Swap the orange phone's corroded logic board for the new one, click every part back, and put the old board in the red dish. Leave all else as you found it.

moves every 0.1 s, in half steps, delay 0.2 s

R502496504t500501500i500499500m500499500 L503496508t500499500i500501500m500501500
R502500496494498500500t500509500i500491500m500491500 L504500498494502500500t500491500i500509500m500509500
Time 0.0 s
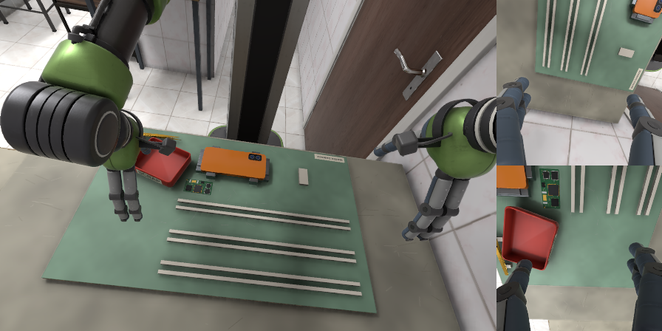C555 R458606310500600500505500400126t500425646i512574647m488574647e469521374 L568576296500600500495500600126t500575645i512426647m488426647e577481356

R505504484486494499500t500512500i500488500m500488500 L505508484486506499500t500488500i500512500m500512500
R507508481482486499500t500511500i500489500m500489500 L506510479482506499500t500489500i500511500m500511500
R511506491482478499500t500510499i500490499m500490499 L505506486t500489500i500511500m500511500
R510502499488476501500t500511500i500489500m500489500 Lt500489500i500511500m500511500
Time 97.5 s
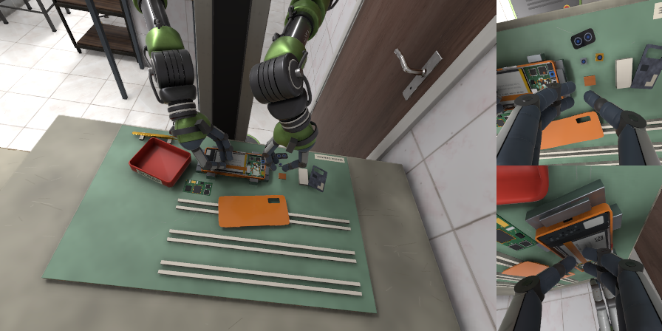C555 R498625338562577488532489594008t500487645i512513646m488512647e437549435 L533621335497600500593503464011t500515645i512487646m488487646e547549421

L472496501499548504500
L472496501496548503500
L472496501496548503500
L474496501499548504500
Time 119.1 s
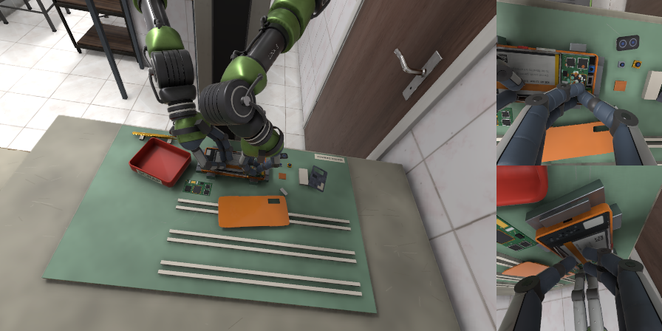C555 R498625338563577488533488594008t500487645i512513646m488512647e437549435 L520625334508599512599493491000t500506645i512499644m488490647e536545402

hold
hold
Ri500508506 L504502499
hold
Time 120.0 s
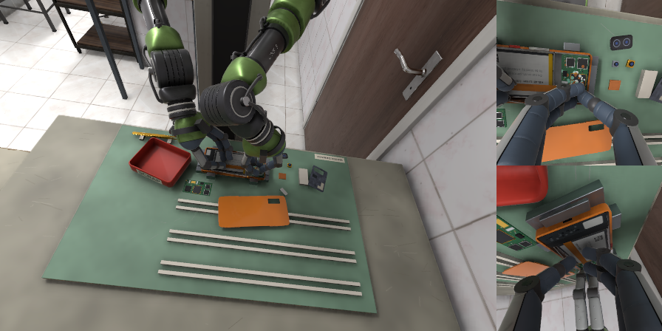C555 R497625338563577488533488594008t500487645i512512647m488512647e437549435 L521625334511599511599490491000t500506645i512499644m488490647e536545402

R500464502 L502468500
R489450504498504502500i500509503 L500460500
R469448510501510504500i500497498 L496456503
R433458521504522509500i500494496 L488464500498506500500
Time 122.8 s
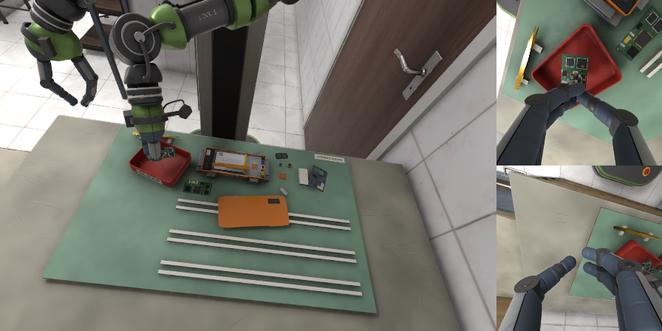C555 R414603358507597475597500526008t500487645i512512647m488512647e444545461 L457617334488599500539505408000t500505644i512499644m488490648e522543404

hold
hold
hold
hold
L503496504
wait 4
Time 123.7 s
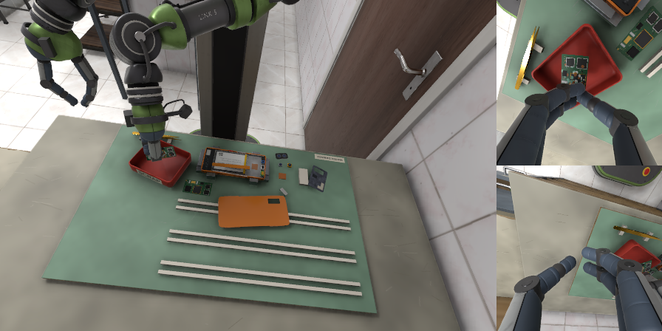C555 R414603358507597475597500526008t500487645i512512647m488512647e444545461 L457617334488599500539505408000t500505644i512499644m488490648e522543404

L503510504500500502500
L503522504501500504500t500490495i500503498m500512494
L505540503501500506500t500491496m500511495
L503550504t500492496i500503499
L503550504i500503499m500510495
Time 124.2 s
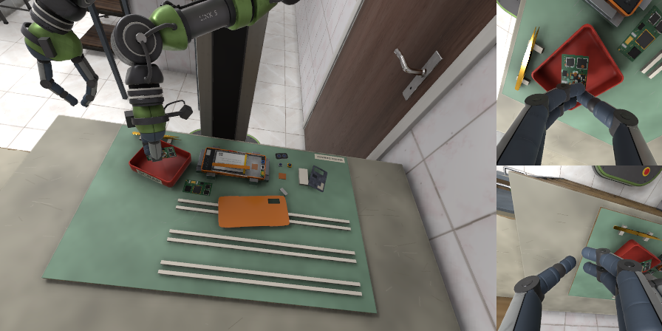C555 R414603358507597475597500526008t500487645i512512647m488512647e444545461 L457618334487599501539506408000t500505644i512498644m488490648e523543404

L502542502
R502498502 L502530502i500503499
L502520502
L502512502t500493497m500510496
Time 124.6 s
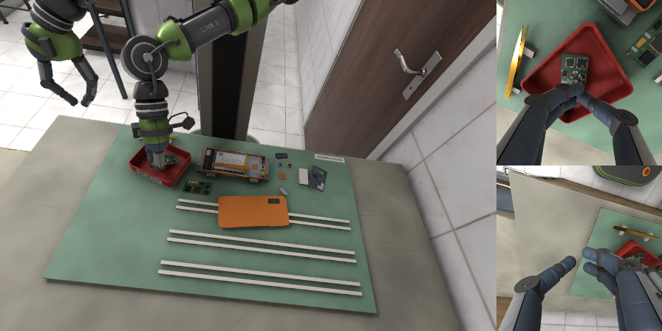C555 R414603358507597475597500526008t500487645i512512647m488512647e444545461 L457625335485599501539507408000t500505644i512498645m488490648e522543403

hold
hold
hold
hold
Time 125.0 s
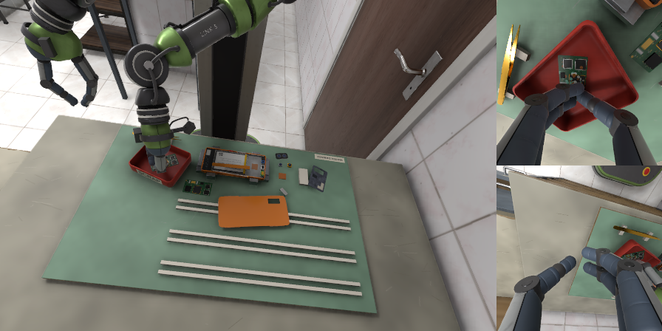C555 R414603358507597475597500526008t500487645i512512647m488512647e444545461 L457629335485599501539507408000t500506644i512498645m488490647e521542402

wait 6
Lt500493497i500502499m500509496
Lt500497498i500499500m500507497
Lt500502500i500495501m500503499
Lt500505501i500493502m500500499
Lt500505501
Lt500504501m500499500
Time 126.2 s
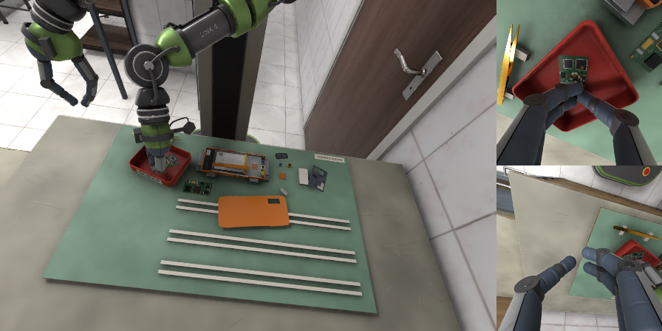C555 R414603358507597475597500526008t500487645i512512647m488512647e444545461 L457629334485599501539507408000t500507644i512495645m488490647e521542402

Li500497501
hold
L500498502
L500494502i500497500
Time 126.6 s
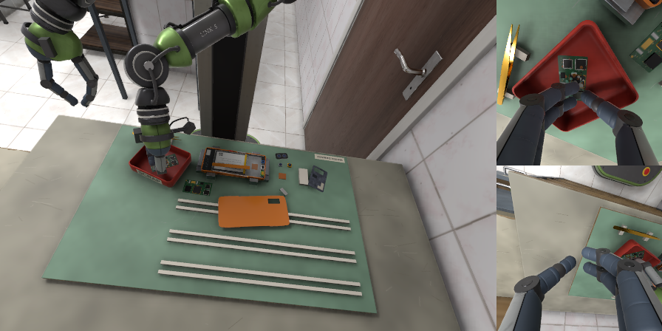C555 R414603358507597475597500526008t500487645i512512647m488512647e444545461 L457629334485599501539507408003t500511645i512491646m488490647e521542402

L500490502
L502480502i500499500
L504466501
L506444501i500501500
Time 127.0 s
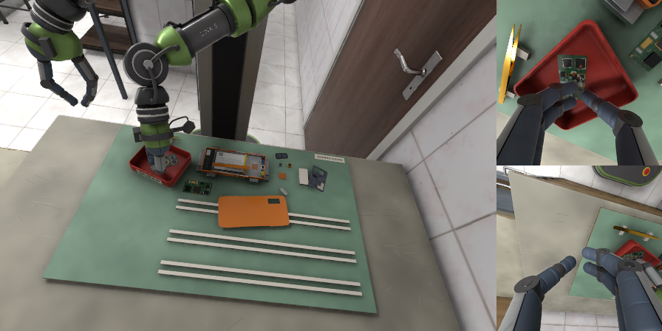C555 R414603358507597475597500526008t500487645i512512647m488512647e444545461 L457628334485599501539507408005t500511645i512489646m488490647e521542402

L514434497500504500500
L522444490501514494500
L535462481504526489500
L546482473505534485500
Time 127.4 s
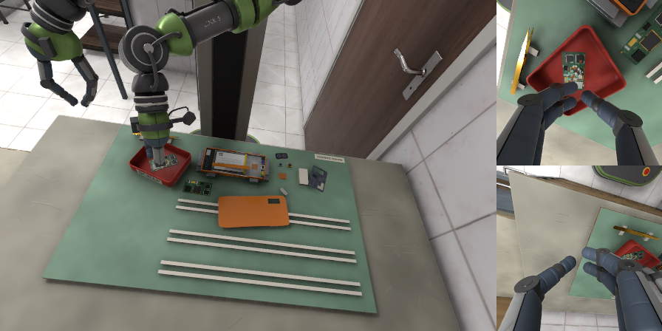C555 R414603358507597475597500526008t500487645i512512647m488512647e444545461 L458620334485599501538507408004t500511645i512490646m488490647e523543404

L553492468507538482500
L558498464506540480500
L558500464504540481500
L558500462503540481500
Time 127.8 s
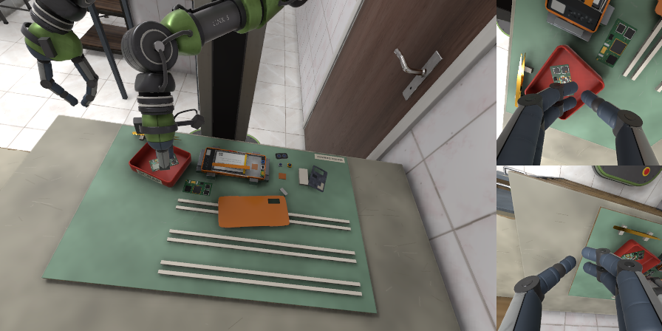C555 R414603358507597475597500526008t500487645i512512647m488512647e444545461 L466617330495600506520507402004t500511645i512490646m488490647e525544403

L554502465503538483500
L545512469501532485500
L534520477500522490500
L522528486499514494500
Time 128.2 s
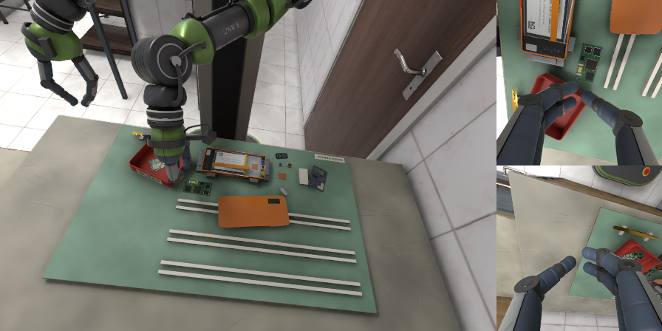C555 R414603358507597475597500526008t500487645i512512647m488512647e444545461 L475617323507599508499509400004t500511645i512490646m488490647e527544401

L513526493
hold
L502506502500500500500
hold
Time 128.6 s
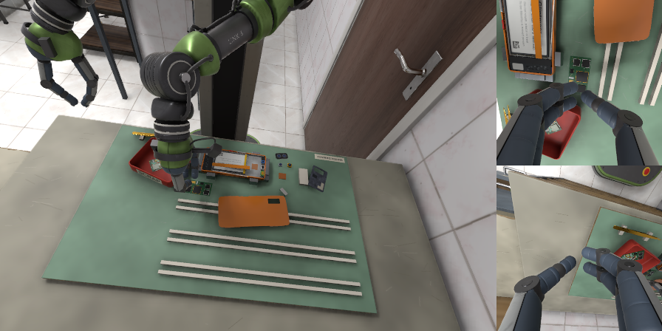C555 R414603358507597475597500526008t500487645i512512647m488512647e444545461 L479621321511599508491509401004t500511645i512490646m488490647e527543399

L502500502
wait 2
L500504502
L500510502
L500522502500502500500
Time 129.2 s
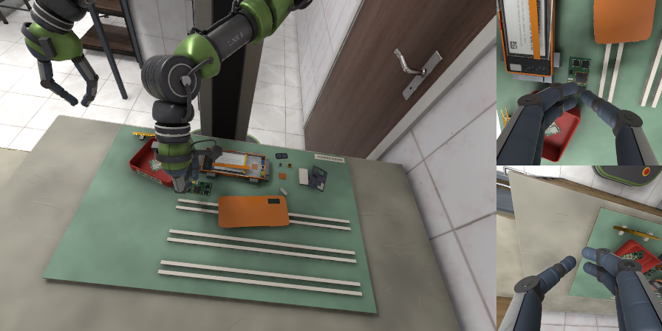C555 R414603358507597475597500526008t500487645i512512647m488512647e444545461 L479622321511599508491509401004t500511645i512490646m488490647e527543399

L500532502500504500500
L500536502
L500530502500504500500
L500520500
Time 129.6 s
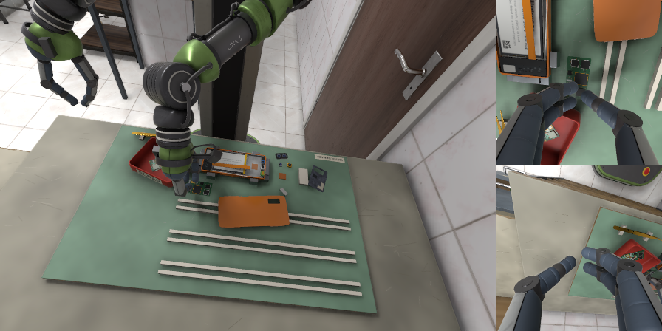C555 R414603358507597475597500526008t500487645i512512647m488512647e444545461 L479626321511599508490509401004t500511645i512490646m488490647e526542398

L500514500
hold
hold
hold
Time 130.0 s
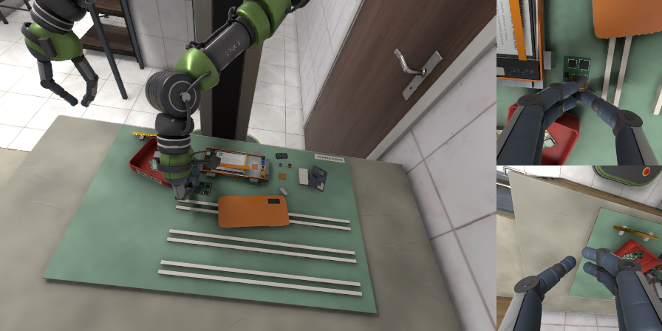C555 R414603358507597475597500526008t500487645i512512647m488512647e444545461 L478630321511599508489509401004t500511645i512490646m488490647e525542396

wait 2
Lt500495500i500504500m500505500
hold
Lt500495500i500505500m500505500
L503502504t500498499i500501500m500503499
Lt500494497i500504498m500506497
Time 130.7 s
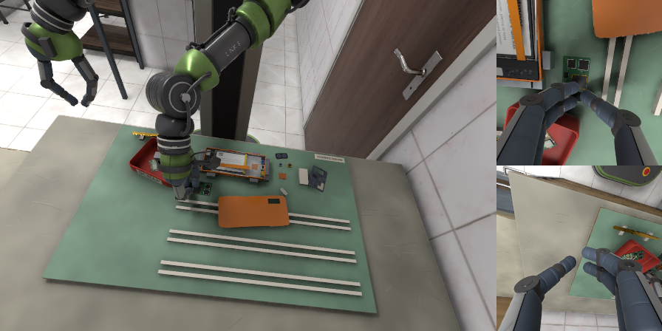C555 R414603358507597475597500526008t500487645i512512647m488512647e444545461 L478630320511599508489509401001t500509646i512492647m488491647e525541396

Lt500493496i500504498
Lt500492496i500504498m500507497
Lt500491496m500508497
Li500503499
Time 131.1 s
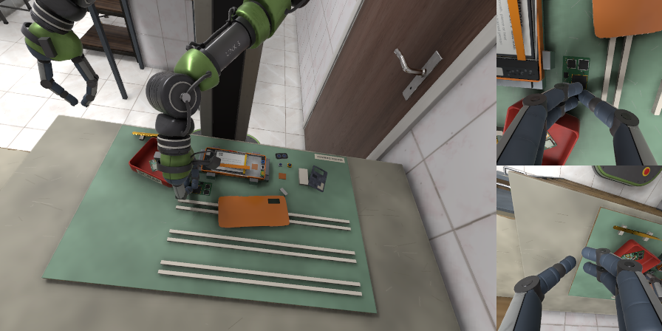C555 R414603358507597475597500526008t500487645i512512647m488512647e444545461 L478630320511599508489509401000t500508645i512496645m488492647e525542396

Lt500490495i500503498m500510496
hold
L503498504t500488494i500504498m500511495
L503494504
L503490504t500487494i500505498m500512495
L500484502
L500470502
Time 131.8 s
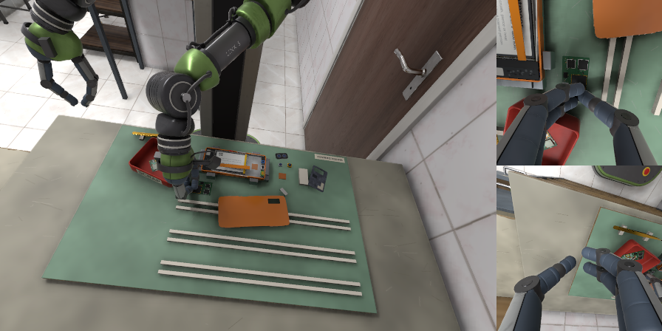C555 R414603358507597475597500526008t500487645i512512647m488512647e444545461 L479630321511599508489509401000t500507645i512498644m488491647e525542396

L500458502
L500446502
L502442502
L502450502
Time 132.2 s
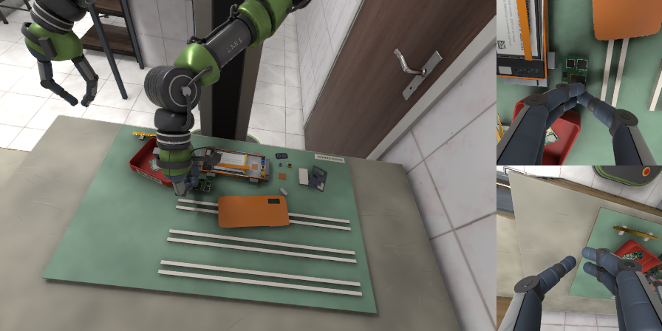C555 R414603358507597475597500526008t500487645i512512647m488512647e444545461 L478626321511599508489509401000t500505644i512498644m488490648e526542398

L502464502
L502478500
hold
hold
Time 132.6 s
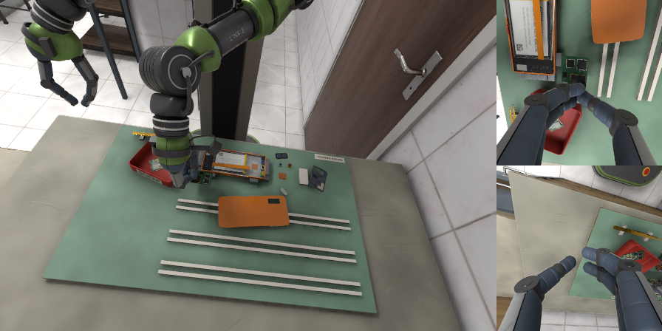C555 R414603358507597475597500526008t500487645i512512647m488512647e444545461 L479618321511599508489509401000t500505644i512498644m488490648e528543400

L500498502
hold
hold
hold
L504498501498496500500
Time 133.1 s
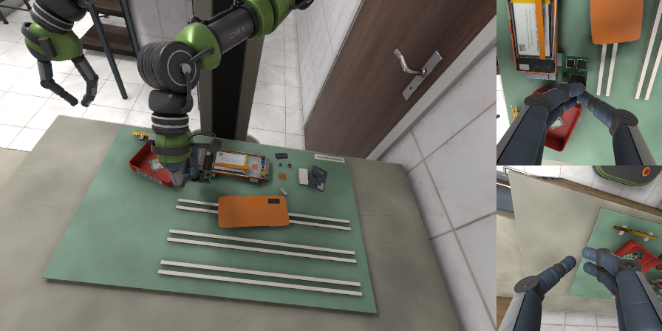C555 R414603358507597475597500526008t500487645i512512647m488512647e444545461 L479617321511599508489509401000t500505644i512498644m488490648e528543400

L511498502498492500500
L519498503498482500500
L529498505498474502500
L538500505498464502500
L546500506496458503500
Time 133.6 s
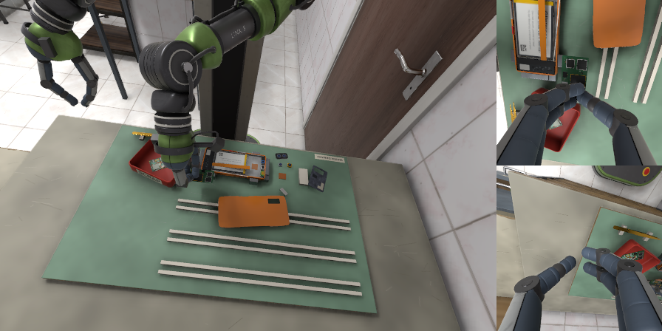C555 R414603358507597475597500526008t500487645i512512647m488512647e444545461 L480616321511599508495508400000t500505644i512498644m488490648e528544400

L548498507496454501500
L551498509496454501500
L551498511496454501500
L551498509496454501500
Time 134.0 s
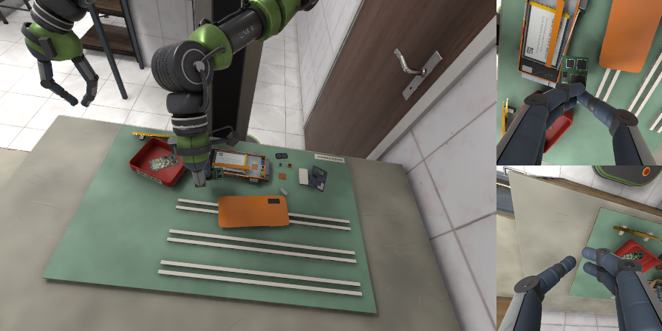C555 R414603358507597475597500526008t500487645i512512647m488512647e444545461 L487616321507599508518507402000t500505644i512498644m488490648e531545402

L551498509496452501500
L549498511496452501500
L549498513496452501500
L548498515496452499500
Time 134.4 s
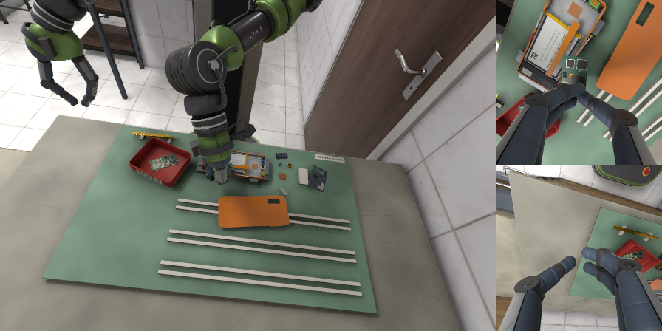C555 R414603358507597475597500526008t500487645i512512647m488512647e444545461 L495616323504600508543505410000t500505644i512498644m488490648e533546404

L550498517496454499500
L548498517496454499500
L548498517498454498500
L546496518498452498500
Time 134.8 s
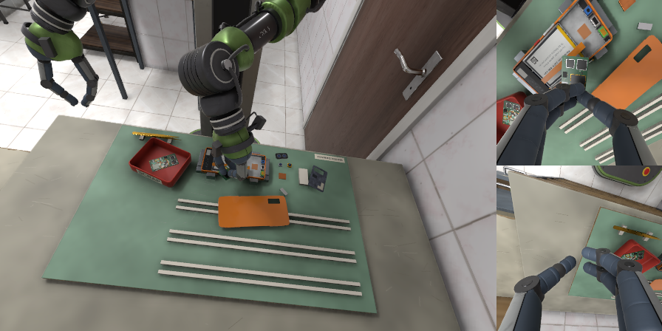C555 R414603358507597475597500526008t500487645i512512647m488512647e444545461 L503616325502600506566503425000t500505644i512498644m488490648e536547406

L546498520498452498500
L547498522496452499500
L545498522496452499500
L543496524496454499500
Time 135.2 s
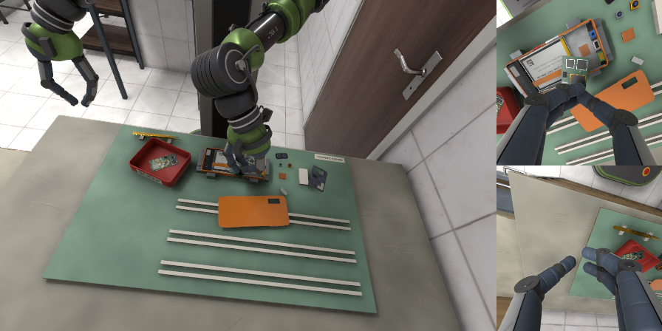C555 R414603358507597475597500526008t500487645i512512647m488512647e444545461 L511616328501600505584502445000t500505644i512498644m488490648e538547408

L543498524497454496500
L541498525497454496500
L534500520497458496500
L526502517498464498500
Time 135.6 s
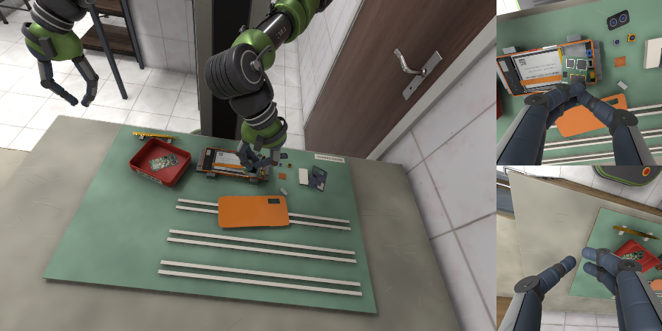C555 R414603358507597475597500526008t500487645i512512647m488512647e444545461 L518616331501600503595500469000t500505644i512498644m488490648e540548410

L519512513500476498500
L514518510
L507516507
hold
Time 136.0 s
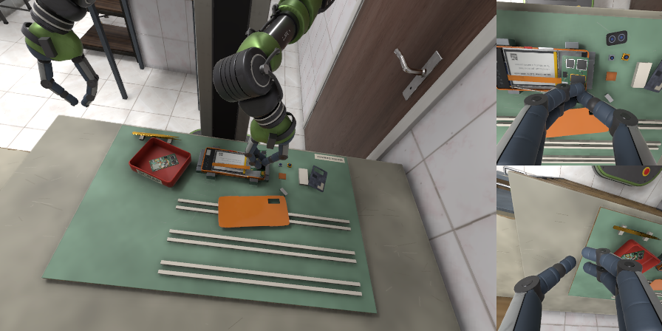C555 R414603358507597475597500526008t500487645i512512647m488512647e444545461 L522617334502600502599498488000t500505644i512498644m488490648e541548411

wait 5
L500500502
hold
hold
L500508502
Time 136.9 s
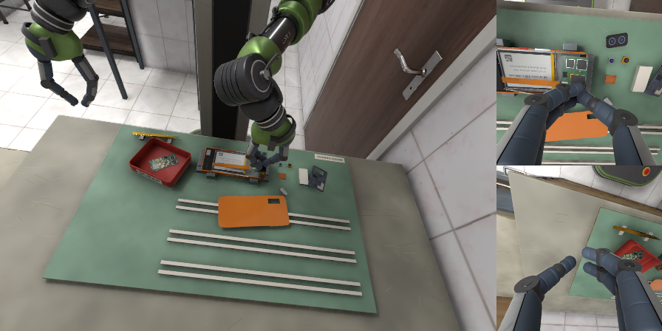C555 R414603358507597475597500526008t500487645i512512647m488512647e444545461 L523619334502600502599498489000t500505644i512498644m488490648e541548411

L500516502
L500520502500498502500
L500518500
L500514502
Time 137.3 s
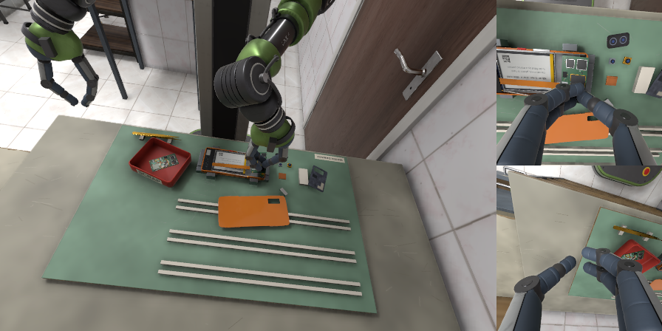C555 R414603358507597475597500526008t500487645i512512647m488512647e444545461 L523620334502600503599498489000t500505644i512498644m488490648e541548411

L500512502
L501510504
L501508504
L500508502504500499500
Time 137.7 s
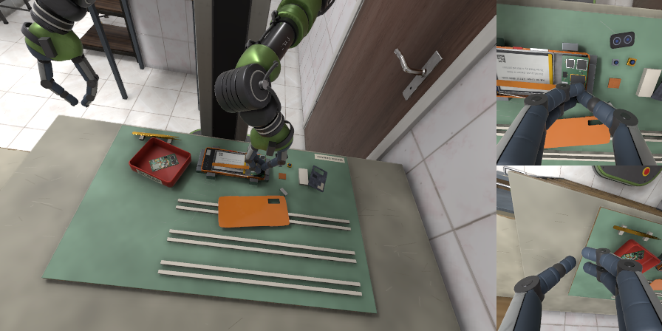C555 R414603358507597475597500526008t500487645i512512647m488512647e444545461 L522623334501600503599499490000t500505644i512498644m488490648e541548410

L500508500506498499500
L498506498508498500500
L496506501
L494504501505500503500
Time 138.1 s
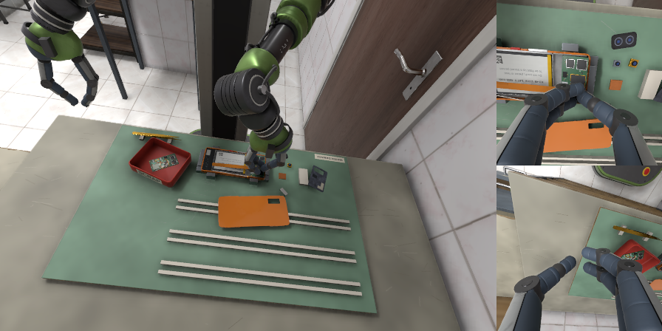C555 R414602358507597475597500526008t500487645i512512647m488512647e444545461 L522624334502600505599499490000t500505644i512498644m488490648e540548409

L494502503503500506500
L493502503501500508500
L493502503500500510500
L494502501500500512500
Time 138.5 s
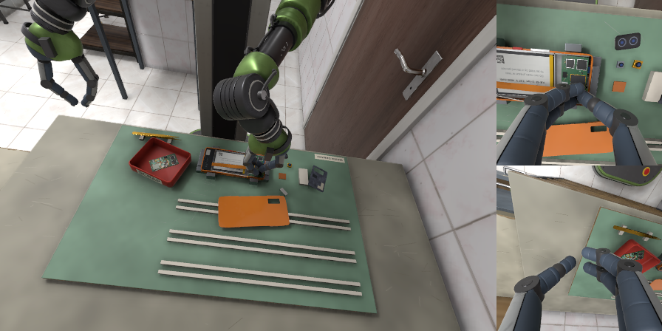C555 R414603358507597475597500526008t500487645i512512647m488512647e444545461 L521625334500600508600501490000t500506645i512498644m488490648e540547407

L498502500501500514500
L500502502501500516500
L502502502501500516500
L504502501501500516500
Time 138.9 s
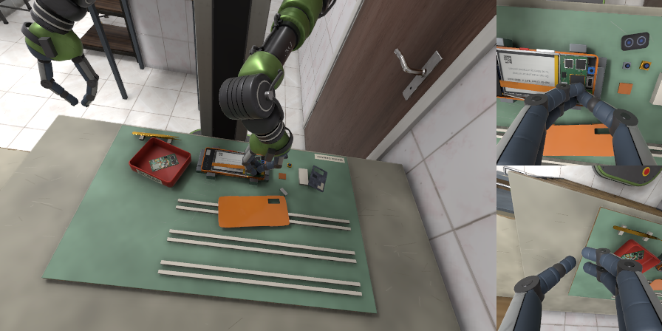C555 R414603358507597475597500526008t500487645i512512647m488512647e444545461 L520626334493599508599508490000t500506644i512498644m488490648e541547408

L504502501501500514500
hold
hold
hold
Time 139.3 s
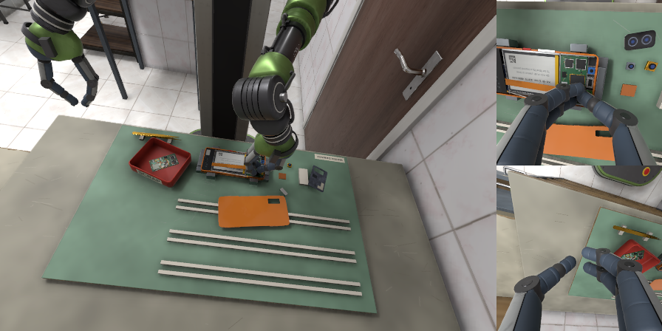C555 R414602358507597475597500526008t500487645i512512647m488512647e444545461 L521626334484598509598517490000t500505644i512498644m488490648e542548409

hold
Lt500491495i500503498m500513494
Lt500497498i500499500m500508496
Lt500503500i500494502m500502498
Lt500506502i500493503m500500499
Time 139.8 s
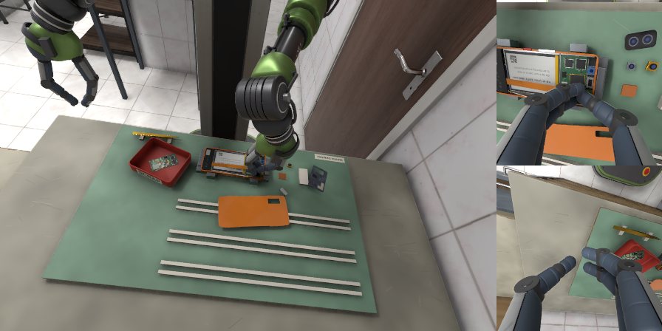C555 R414603358507597475597500526008t500487645i512512647m488512647e444545461 L521626334483598509598518490000t500505644i512498644m488490648e543548409

L500500502t500506502i500494502m500500499
Lt500506502
Lt500506502
Lt500507502
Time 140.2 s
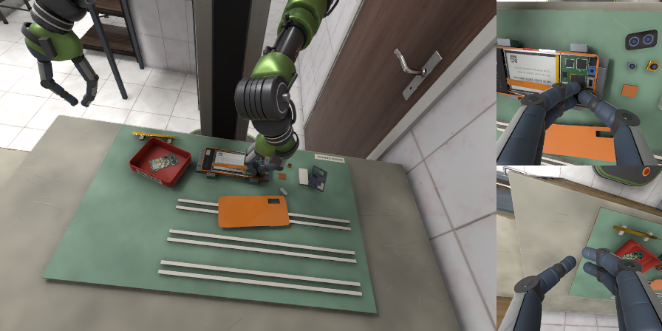C555 R414603358507597475597500526008t500487645i512512647m488512647e444545461 L520626334483598509598518490000t500507644i512492646m488490647e542548409

L502500502
L502498502t500507502
L502494502
L503490504t500507502
L503486504t500506502
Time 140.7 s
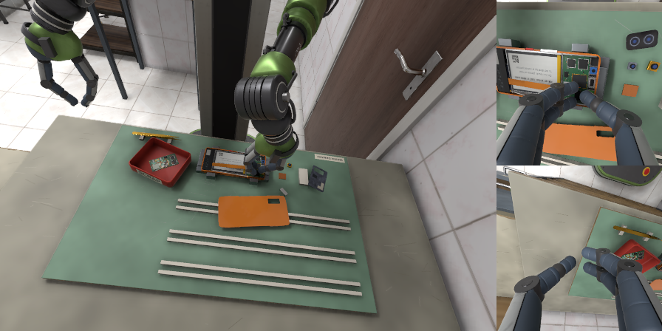C555 R414603358507597475597500526008t500487645i512512647m488512647e444545461 L520626334483598509598518490003t500510645i512490647m488490646e542548409

L503484504
L500484502t500499500
Lt500496499
hold
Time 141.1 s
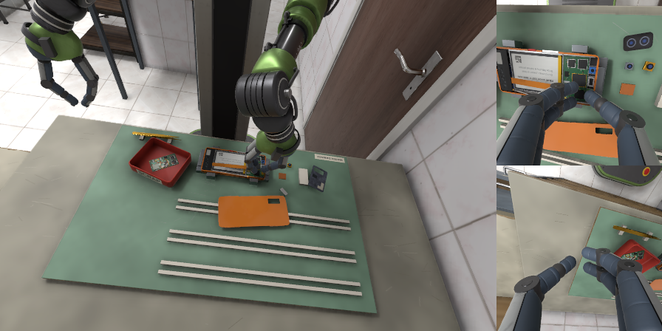C555 R414603358507597475597500526008t500487645i512512647m488512647e444545461 L521624334483598509598518490009t500516647i512490647m488490646e543548410

Lt500497499
hold
hold
L495498505499498504500t500508500i500491500m500491500
L488498510498498509500t500512500i500487500m500487500
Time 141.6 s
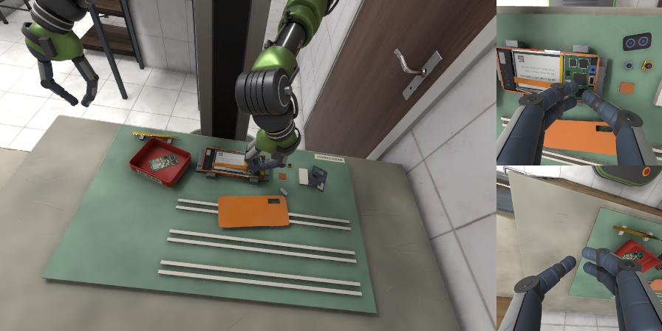C555 R414603358507597475597500526008t500487645i512512647m488512647e444545461 L520623334483598509598518490005t500512646i512490647m488490646e543548410

L475498521494498513500
L466498527491496518500
L466498527491496518500
L474498521493496516500
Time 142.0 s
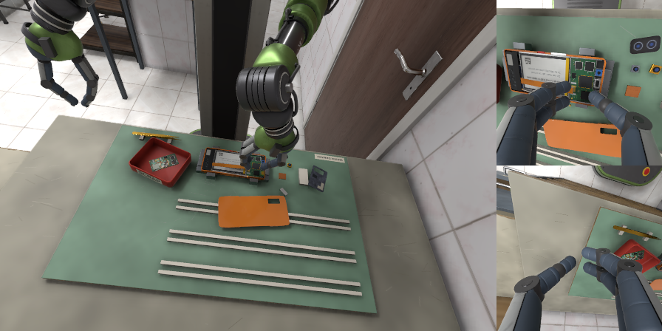C555 R414603358507597475597500526008t500487645i512512647m488512647e444545461 L518623336479597507597522491026t500523646i512479647m488479646e543548412

Li500499500
L493500507
hold
hold
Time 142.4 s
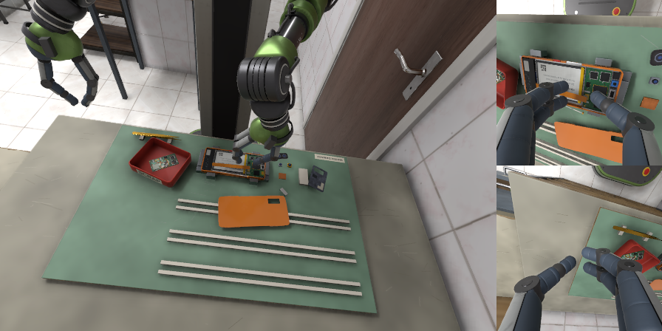C555 R414602358507597475597500526008t500487645i512512647m488512647e444545461 L514623339471596503595529492029t500524646i512477647m488477647e545549417

hold
hold
L500504502
L500512502
L502518502
